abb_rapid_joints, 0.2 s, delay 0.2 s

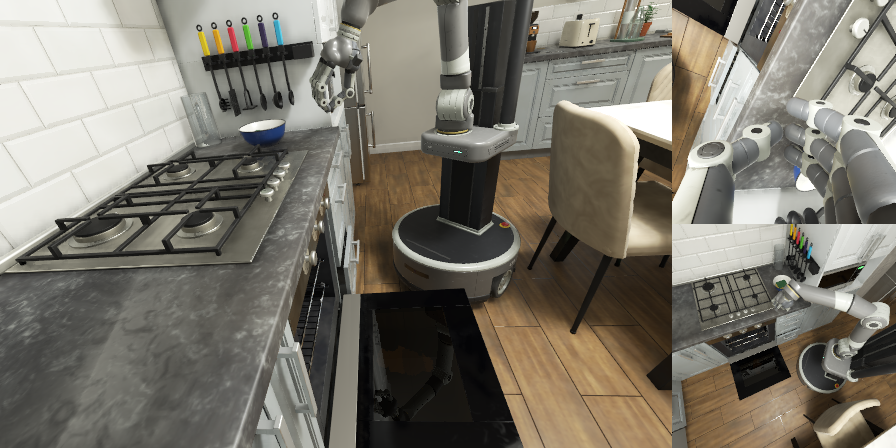R joints -14 6 -14 92 -36 75 1, 625 -68 994, 32 -27 -91, 89 -24 39, 1, tips 0 -13 175, 30 11 177, 0 11 177, -30 11 177. Torso joints 492. Camera 1226 720 1159, -50 -70 -51, -76 64 -12
MoveAbsJ [-13.5,6.3,-14.1,91.6,-36.4,74.8,0.7], vmax, fine, tool0;
g_MoveTo 1.0;
Set_thumb [0.0,-13.4,174.5];
Set_index [30.3,10.9,177.2];
Set_middle [0.0,11.0,177.0];
Set_ring [-30.3,11.2,177.4];
Set_torso [491.9];

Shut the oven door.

MoveAbsJ [-22.0,2.9,-7.9,102.9,-46.1,70.0,14.4], vmax, fine, tool0;
g_MoveTo 4.9;
Set_thumb [0.0,-15.4,175.5];
Set_index [30.3,12.9,178.2];
Set_middle [0.0,13.0,178.0];
Set_ring [-30.3,13.2,178.4];
